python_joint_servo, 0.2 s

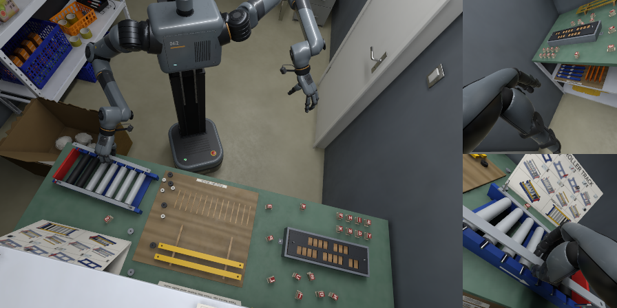R joints -37 43 2 129 2 -63 58, 368 -457 112, 1 -9 -100, 82 -57 6, 14, tips 16 34 123, 25 63 124, 6 64 125, -14 43 56. L joints 90 138 -98 128 -101 51 -140, 400 442 324, 0 0 -100, -90 -43 0, 96, tips 17 13 122, 29 -106 123, 6 -107 125, -18 -107 121. Torso joints 798. Base. Camera 951 -139 1178, -39 20 -90, 29 95 9
right.servo_j([-0.651, 0.753, 0.028, 2.252, 0.041, -1.105, 1.013])
right.gripper.move(0.014)
right.move_thumb(0.016, 0.034, 0.123)
right.move_index(0.025, 0.063, 0.124)
right.move_middle(0.006, 0.064, 0.125)
right.move_ring(-0.014, 0.043, 0.056)
left.servo_j([1.563, 2.415, -1.705, 2.236, -1.759, 0.889, -2.437])
left.gripper.move(0.096)
left.move_thumb(0.017, 0.013, 0.122)
left.move_index(0.029, -0.106, 0.123)
left.move_middle(0.006, -0.107, 0.125)
left.move_ring(-0.018, -0.107, 0.121)
torso.move(0.798)
base.move(0.000, 0.000, 0.000)

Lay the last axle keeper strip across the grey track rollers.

right.servo_j([-0.647, 0.750, 0.021, 2.244, 0.033, -1.102, 1.014])
right.gripper.move(0.000)
right.move_thumb(0.018, 0.043, 0.121)
right.move_index(0.025, 0.058, 0.123)
right.move_middle(0.006, 0.059, 0.123)
right.move_ring(-0.013, 0.043, 0.056)
left.servo_j([1.563, 2.416, -1.706, 2.236, -1.758, 0.888, -2.438])
